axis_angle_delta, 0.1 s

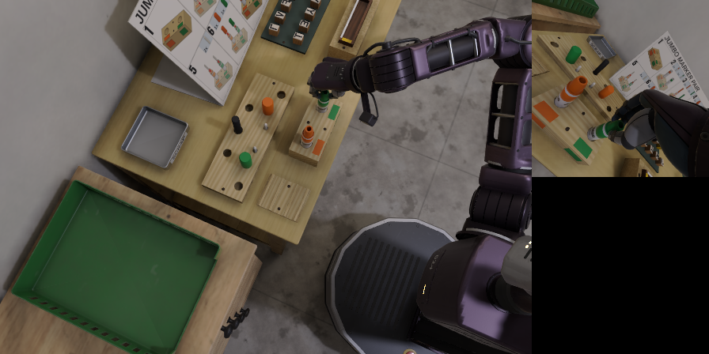R 476 -245 126, 1 -14 -99, 100 9 0, 11, tips 13 26 104, 20 50 106, 5 49 105, -9 36 47, -18 35 42. Base. Camera 412 137 920, 13 -21 -97, -91 -41 -3

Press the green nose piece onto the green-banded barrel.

position: -0.1 0.0 -0.7; rotation: 0.08 0.99 0.06 0.1; gripper: 0.0; thumb: 0.2 1.2 -0.4; index: -0.1 -0.7 -0.2; middle: -0.1 -0.4 -0.2; ring: 0.0 -0.1 0.1; little: 0.0 0.0 0.0
base: 0.0 0.0 0.0
